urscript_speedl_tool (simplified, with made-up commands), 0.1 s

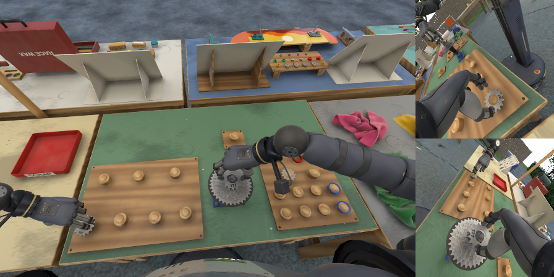R 77 541 236, -2 100 0, -99 -2 14, 50, tips 15 15 124, 24 79 125, 6 82 125, -10 43 56, -22 42 51. L -419 652 122, 4 100 0, -100 4 8, 51, tips 15 -14 124, 24 -80 126, 7 -80 125, -9 -40 66, -21 -39 59. Base. Head -5 55. Camera 719, 0 82 57, 100 0 0

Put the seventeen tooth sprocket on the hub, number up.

right: speedl(in_tool([-0.001, 0.000, 0.014, 0.10, 0.08, 0.09]), a=5)
right: rq_move(160)
right: set_thumb([0.000, 0.000, 0.000])
right: set_index([0.000, 0.000, 0.000])
right: set_middle([0.000, 0.000, 0.000])
right: set_ring([0.000, 0.000, 0.000])
right: set_little([0.000, 0.000, 0.000])
left: speedl(in_tool([0.000, 0.000, 0.000, 0.00, 0.00, 0.00]), a=5)
left: rq_move(120)
left: set_thumb([0.000, 0.000, 0.000])
left: set_index([0.000, 0.000, 0.000])
left: set_middle([0.000, 0.000, 0.000])
left: set_ring([0.000, 0.000, 0.000])
left: set_little([0.000, 0.000, 0.000])
set_base([0.000, 0.000, 0.00])
set_head([0.00, 0.00])
